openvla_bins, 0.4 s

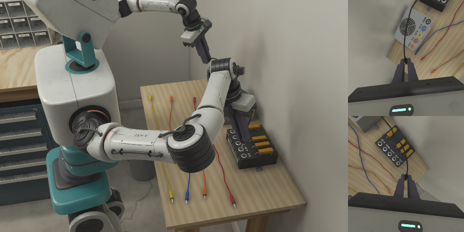R 219 64 1095, 33 73 60, 73 21 -66, 11. L 134 -235 1428, 35 63 69, -58 73 -37, 11. Base. Camera 954, -1 -76 -65

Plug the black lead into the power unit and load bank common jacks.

130 111 149 166 167 126 1 142 151 100 93 127 81 0 128 128 128
